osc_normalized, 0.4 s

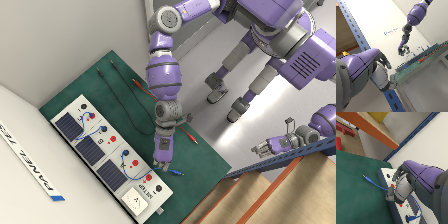R 689 64 97, 27 2 -96, 69 69 21, 10, tips 18 29 106, 18 65 108, 7 44 74, -10 40 66. L 406 280 43, 74 -34 -57, -52 25 -82, 11, tips 18 -29 106, 18 -66 107, 6 -43 74, -10 -40 66. Base. Camera 755 173 1123, -20 -22 -96, -72 69 -1

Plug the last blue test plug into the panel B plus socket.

[0.008, 0.100, -0.120, 0.231, 0.333, -0.228, 0.78, 0.000, 0.000, 0.000, 0.000, 0.000, 0.000, 0.000, 0.000, 0.000, 0.000, 0.000, 0.000, 0.000, 0.000, 0.000, 0.000, 0.000, 0.000, 0.77, 0.000, 0.000, 0.000, 0.000, 0.000, 0.000, 0.000, 0.000, 0.000, 0.000, 0.000, 0.000, 0.000, 0.000, 0.000]
